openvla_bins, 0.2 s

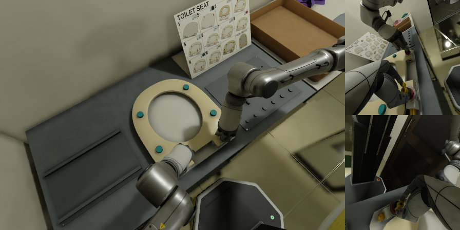R 207 71 667, 6 44 89, -35 85 -40, 11, tips 15 31 135, 17 69 135, 7 47 80, -11 43 71. L 39 177 622, 3 46 89, -53 76 -37, 11, tips 15 -31 134, 16 -69 135, 7 -47 80, -11 -44 71. Base. Camera 711, -4 -46 -89

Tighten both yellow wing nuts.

128 128 129 132 170 209 24 128 128 128 128 128 128 128 128 128 128 128 128 128 128 129 133 168 208 25 128 128 128 128 128 128 128 128 128 128 128 128 128 128 128
